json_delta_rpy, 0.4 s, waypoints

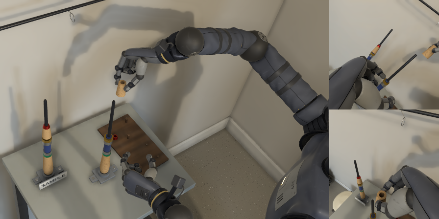R 648 8 442, 14 49 -86, 96 -27 0, 9, tips 15 29 124, 15 61 126, 7 45 63, -10 43 56, -22 42 50. L 530 115 309, 37 -89 -25, -92 -38 0, 27, tips 15 -17 124, 15 -76 125, 6 -44 74, -10 -41 66, -22 -39 60. Camera 365 773 1303, 13 -65 -75, -90 -39 18

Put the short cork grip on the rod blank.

{"right": {"position": {"x": 8.1, "y": 20.8, "z": -3.3}, "grip": 0.00, "thumb": {"thumb_x": 1.6, "thumb_y": 14.9, "thumb_z": -4.1}, "index": {"index_x": 2.5, "index_y": -14.4, "index_z": -4.7}, "middle": {"middle_x": 0.0, "middle_y": 0.2, "middle_z": 0.2}, "ring": {"ring_x": -0.1, "ring_y": 0.3, "ring_z": -0.1}, "little": {"little_x": 0.5, "little_y": -0.5, "little_z": 0.4}}, "left": {"position": {"x": 0.0, "y": 0.2, "z": 0.0}, "rotation": {"roll": -0.1, "pitch": 0.0, "yaw": 0.2}, "thumb": {"thumb_x": 0.2, "thumb_y": 0.5, "thumb_z": 0.1}, "index": {"index_x": -0.6, "index_y": 0.1, "index_z": -0.2}, "middle": {"middle_x": 0.0, "middle_y": 0.0, "middle_z": 0.1}, "ring": {"ring_x": 0.0, "ring_y": -0.1, "ring_z": 0.1}, "little": {"little_x": 0.2, "little_y": 0.0, "little_z": 0.0}}}
